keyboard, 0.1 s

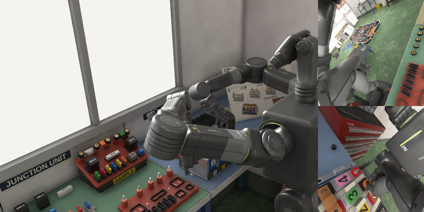R 228 730 1269, 0 100 0, 93 0 -36, 1, tips 15 35 124, 16 58 125, 6 44 74, -10 40 66, -21 39 59. L 35 670 953, 0 100 0, -17 0 99, 20, tips 15 -22 124, 15 -71 126, 7 -43 74, -10 -40 66, -22 -39 59. Base. Camera 1724, -3 41 91, 100 8 0

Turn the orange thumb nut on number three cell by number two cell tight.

R> s1
